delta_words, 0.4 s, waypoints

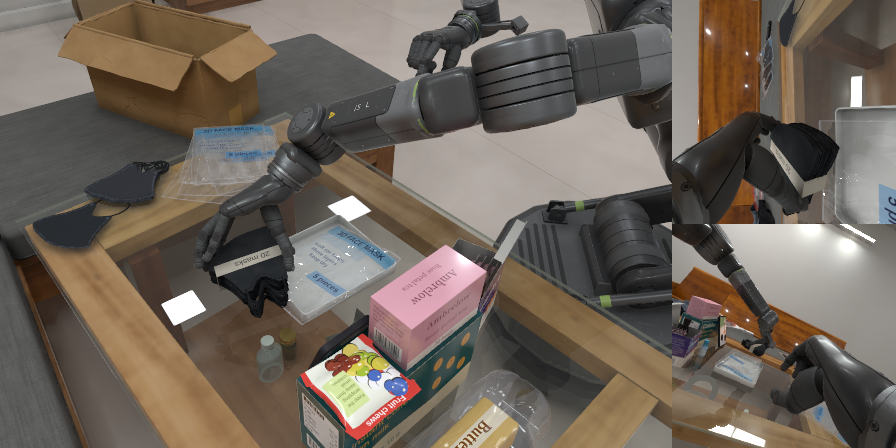R 168 467 944, -36 74 -58, -63 -64 -44, 18, tips 15 24 124, 15 69 125, 6 43 74, -10 40 66, -22 39 59. L -135 578 589, -4 81 -59, 100 -2 -10, 96, tips 15 16 120, 21 -102 125, 5 -104 125, -13 -111 119, -27 -95 107. Camera 664, 0 65 76, 100 0 0

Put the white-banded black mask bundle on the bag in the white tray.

R right 0t500501500i500500500m500500500r500500500l501500499 L right 69 down 3 away 63 ccw 7 close 7t499497501i500503501m500504501r501500501l499497499
